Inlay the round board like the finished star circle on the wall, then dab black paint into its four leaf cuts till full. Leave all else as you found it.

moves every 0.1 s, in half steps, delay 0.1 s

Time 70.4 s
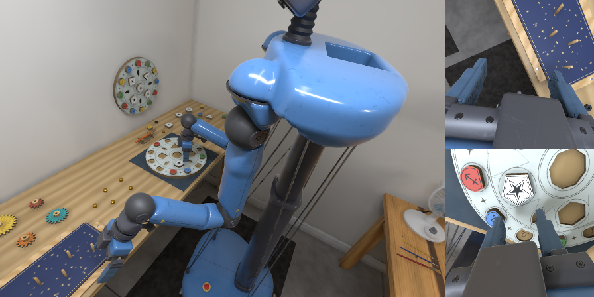C537 R482701487499600499485501599046e557662474 L437674329453585476455500589094e528662373

R578504605502482500500
R578502607502482500500
R580502607502482498500
R580504607502482498500
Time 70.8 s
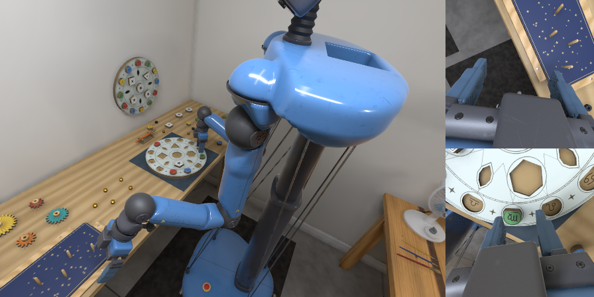C537 R499701510499600499472500596046e565662471 L437674329453585476455500589094e528662373

R578504607502482500500
R578504607502482498500
R576508603502482498500
R568518591502484498500
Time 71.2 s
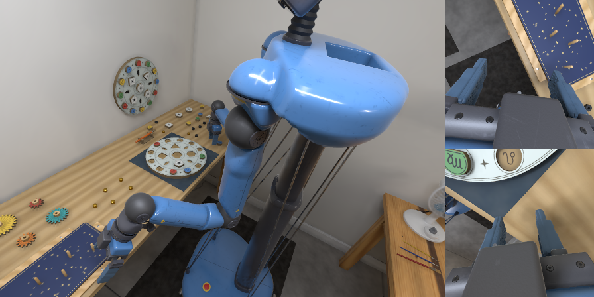C537 R516701533500600499459501591046e563662470 L437674329453585476455500589094e528662373

R555530575502488498500
R537540553502492498500
R521540530502494500500
R508532514
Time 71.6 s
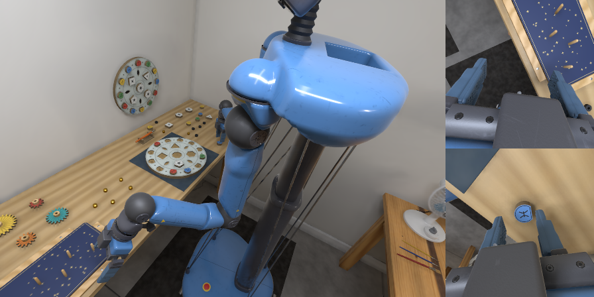C537 R527708547500600499452501588046e560662475 L437674329453585476455500589094e528662373

R502522504
R500512502
R500506500
hold
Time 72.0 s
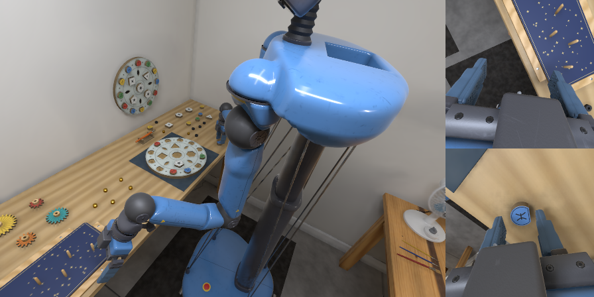C537 R528711548500600500451500587046e560662475 L437674329454585476455500589094e528662373

R500502500
R500504500
R500508500
R500514500
R500520500
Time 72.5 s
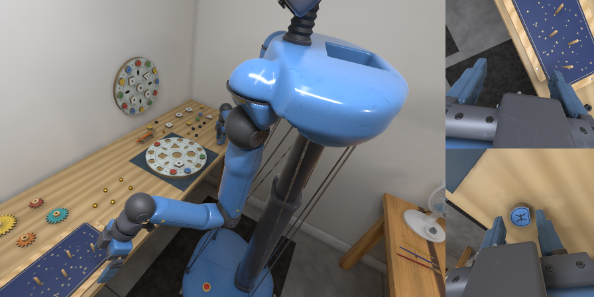C537 R528712548500600500451500587046e560662475 L437674329454585476455500589094e528662373

R500522500500502498500
R500516500
R500510500500500500500
hold
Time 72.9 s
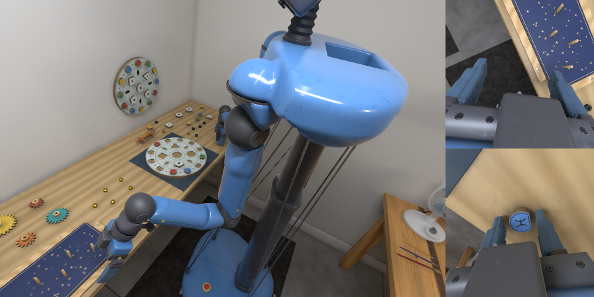C537 R528716548501600500452500588046e560662475 L437674329454585476455500589094e528662373

hold
R500502500500500500470
hold
hold
hold
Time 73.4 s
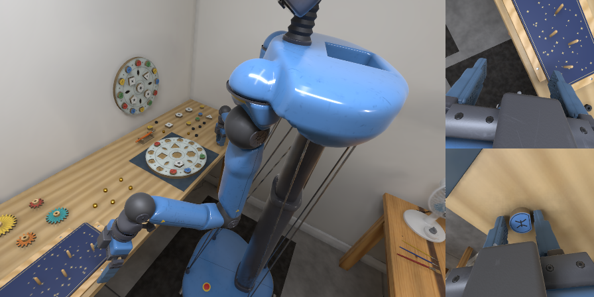C537 R528716548500600500452500588034e560662475 L437674329454585476455500589094e528662373

hold
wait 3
R498490500
R496476498500502500500
R484460492500510500500
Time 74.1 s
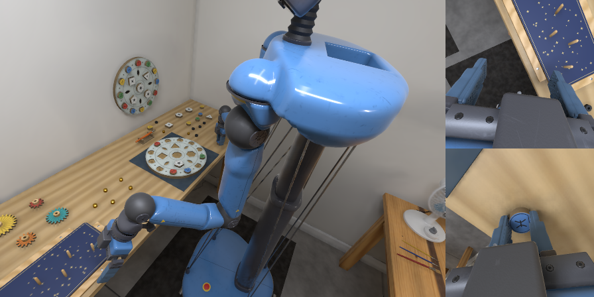C537 R527715548500600500452500588029e560662475 L437674329454585476455500589094e528662373

R466448483500520500500
R442446473500534500500
R419452463500548500500
R399468452498560502500
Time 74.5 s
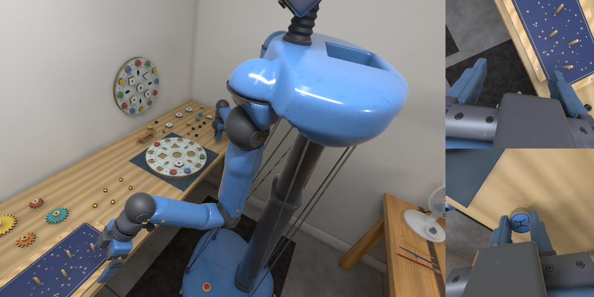C537 R522706546500600501462500592029e559662476 L437674329453585476455500589094e528662373

R387484446498568502500
R381496446498570502500
R379502446498572502500
R379504444500572502500
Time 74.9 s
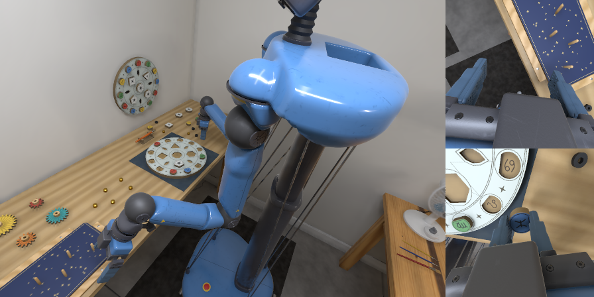C537 R499699535501600501507499600029e552662481 L437674329454585476455500589094e528662373

R379504444500572502500
R381504444498572502500
R381504444498572502500
R379508444500572500500
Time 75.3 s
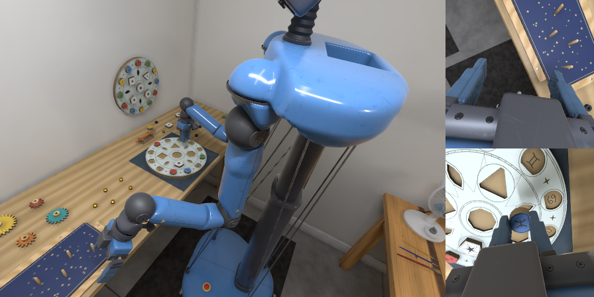C537 R470699522500600500564500577029e539659485 L437674329454585476455500589094e528662373

R379512446500570500500
R385520448498568502500
R393526450500564504500
R413528459500554502500
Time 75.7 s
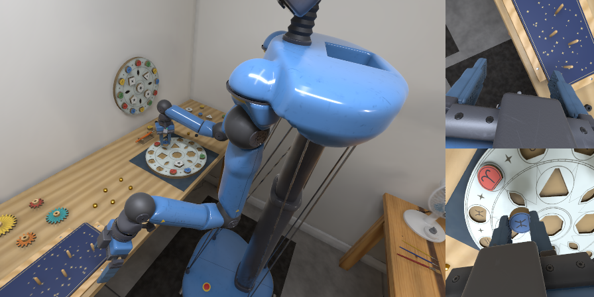C537 R444702510501600500594499534029e519652486 L437674329454585476455500589094e528662373

R434526471500540502500
R462522483500524502500
R482516492500510502500
R494510498498504502500
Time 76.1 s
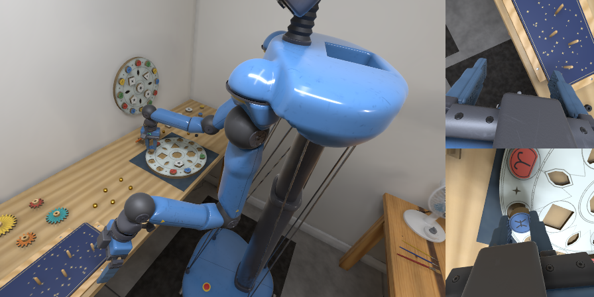C537 R430706503500600500600500505029e507644486 L437674329454585476455500589094e528662373

hold
R500502502500500500500
hold
R500504500
